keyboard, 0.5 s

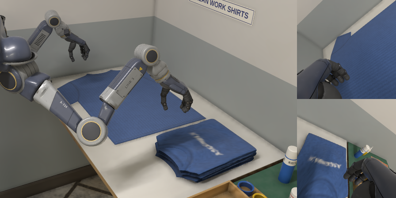R 134 629 1121, 1 100 0, 98 -1 18, 47, tips 15 18 124, 21 79 125, 4 82 125, -12 81 122, -27 83 109. L -303 689 1661, 0 100 0, -85 0 -53, 47, tips 16 -18 124, 21 -79 125, 4 -82 125, -12 -81 122, -28 -83 109. Base. Camera 1692, 3 47 88, 100 -7 0

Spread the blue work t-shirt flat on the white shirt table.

R> a56 f34 w41 q6 z4 thumb -1 -7 0 index 0 3 0 L> a39 f22 s11 z5 thumb -1 7 0 index 0 -4 0
